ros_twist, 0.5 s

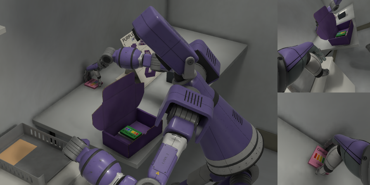R 645 -509 18, 3 -1 -100, 93 -37 3, 72, tips 15 3 124, 21 90 126, 4 91 126, -13 89 122. L 435 254 145, 4 -17 -98, -26 95 -17, 30, tips 15 -24 124, 21 -70 125, 4 -70 125, -13 -70 121. Base. Camera -29 1446 1273, 17 -82 -54, -98 -21 0

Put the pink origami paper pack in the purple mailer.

right_twist: {linear: {x: -0.008, y: 0.008, z: 0.033}, angular: {x: 0.00, y: 0.00, z: 0.00}}
right_gripper: {position: 0.056}
right_thumb: {thumb_x: 0.001, thumb_y: 0.021, thumb_z: 0.000}
right_index: {index_x: 0.000, index_y: -0.011, index_z: 0.001}
right_middle: {middle_x: 0.001, middle_y: -0.013, middle_z: -0.001}
right_ring: {ring_x: 0.000, ring_y: -0.002, ring_z: 0.000}
left_twist: {linear: {x: 0.000, y: 0.000, z: 0.000}, angular: {x: 0.00, y: 0.00, z: 0.00}}
left_gripper: {position: 0.031}
left_thumb: {thumb_x: 0.000, thumb_y: 0.000, thumb_z: 0.000}
left_index: {index_x: 0.000, index_y: 0.000, index_z: 0.000}
left_middle: {middle_x: 0.000, middle_y: 0.000, middle_z: 0.000}
left_ring: {ring_x: 0.000, ring_y: 0.000, ring_z: 0.000}
cmd_vel: {linear: {x: 0.000, y: 0.000}, angular: {z: 0.000}}
